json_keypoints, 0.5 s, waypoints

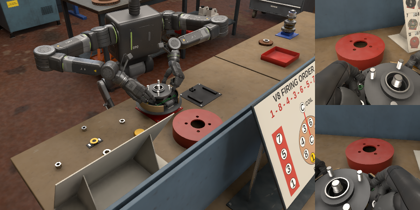R 462 -186 919, -4 61 -79, 100 8 1, 31, tips 15 15 125, 15 78 125, 6 44 74, -10 40 66, -22 39 60. L 452 -73 919, 6 -59 -81, -100 -8 -1, 32, tips 15 -14 125, 15 -79 125, 6 -43 74, -10 -40 66, -22 -39 60. Base. Camera 1394 -738 1639, -69 44 -58, 55 83 -3
{"right": {"points": [466.8, -259.6, 1013.1, 436.3, -188.0, 918.3, 487.5, -183.7, 919.0], "thumb": [15.2, 14.7, 124.5], "index": [15.3, 78.4, 125.4], "middle": [6.4, 43.9, 73.9], "ring": [-10.2, 39.9, 66.0], "little": [-21.6, 38.8, 59.6]}, "left": {"points": [445.1, -2.6, 1015.3, 426.2, -75.4, 918.3, 477.7, -71.3, 918.9], "thumb": [14.8, -14.4, 125.1], "index": [15.0, -78.6, 125.3], "middle": [6.0, -43.4, 74.3], "ring": [-9.9, -40.1, 66.2], "little": [-21.6, -39.3, 59.8]}, "base": [0.0, 0.0, 0.000]}

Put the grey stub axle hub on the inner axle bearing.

{"right": {"points": [465.2, -256.9, 1010.3, 442.3, -184.3, 915.7, 478.9, -181.2, 916.4], "thumb": [21.1, 19.5, 124.4], "index": [16.9, 73.1, 125.0], "middle": [6.4, 43.0, 73.4], "ring": [-10.2, 39.8, 65.9], "little": [-20.6, 38.9, 59.7]}, "left": {"points": [444.3, -4.3, 1012.7, 433.8, -76.8, 916.0, 470.0, -73.8, 916.6], "thumb": [20.9, -19.3, 124.1], "index": [15.8, -74.0, 125.3], "middle": [6.0, -43.4, 73.7], "ring": [-9.9, -40.8, 65.8], "little": [-21.4, -39.3, 59.8]}, "base": [0.0, -0.1, 0.000]}
